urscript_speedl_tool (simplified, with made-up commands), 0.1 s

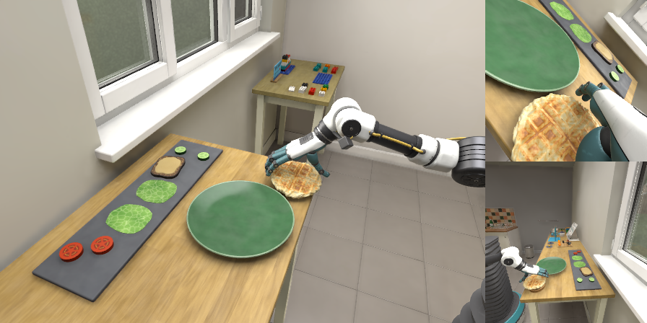R 167 549 717, 0 100 -1, -100 0 3, 96, tips 15 -36 107, 21 130 107, 4 131 108, -13 131 104, -31 124 84. Base. Camera 582, 1 57 82, 100 -2 0

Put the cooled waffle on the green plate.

speedl(in_tool([-0.002, -0.001, 0.069, 0.00, 0.00, 0.00]), a=5)
rq_move(0)
set_thumb([0.000, 0.000, 0.000])
set_index([0.000, 0.000, 0.000])
set_middle([0.000, 0.000, 0.000])
set_ring([0.000, 0.000, 0.000])
set_little([0.000, 0.000, 0.000])
set_base([0.000, 0.000, 0.00])
